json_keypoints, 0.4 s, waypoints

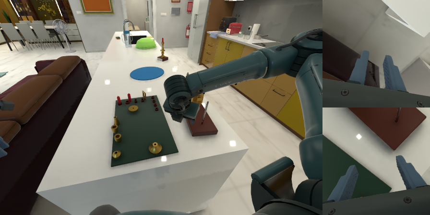R 428 -257 134, 31 -37 -88, -77 -64 1, 67. L 530 362 121, 0 1 -100, -97 -25 0, 27. Base. Head -22 38. Camera 109 -32 486, 73 -29 -62, -37 -93 0
{"right": {"points": [391.3, -212.0, 239.3, 461.5, -228.4, 133.8, 394.5, -284.7, 134.3]}, "left": {"points": [530.1, 360.3, 241.4, 507.3, 355.6, 121.4, 552.4, 367.4, 121.4]}, "base": [0.0, 0.0, 0.000], "head": [-0.383, 0.664]}

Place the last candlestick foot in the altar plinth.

{"right": {"points": [344.2, -95.0, 150.3, 435.6, -89.1, 61.2, 398.1, -169.0, 61.0]}, "left": {"points": [529.8, 360.3, 241.3, 507.2, 355.6, 121.3, 552.3, 367.2, 121.4]}, "base": [0.0, -0.2, 0.000]}
